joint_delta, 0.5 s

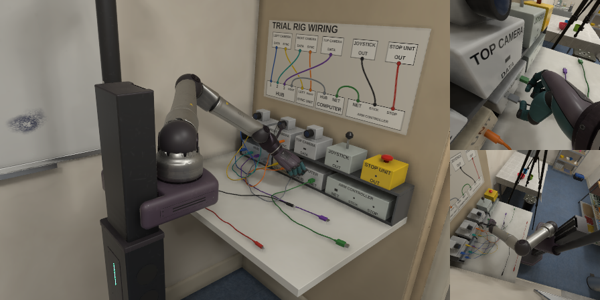R joints -51 76 -55 87 16 23 114, 662 31 62, 48 3 -87, 9 -100 2, 12, tips 17 28 107, 18 66 108, 7 44 73, -10 39 64, -22 40 57. Torso joints 724. Base. Camera -447 -806 683, 60 71 -36, 77 -64 4

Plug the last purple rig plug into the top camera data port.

R486459496567460461431501t500500500i500500500m500500501r500501502l501500502 B500500500
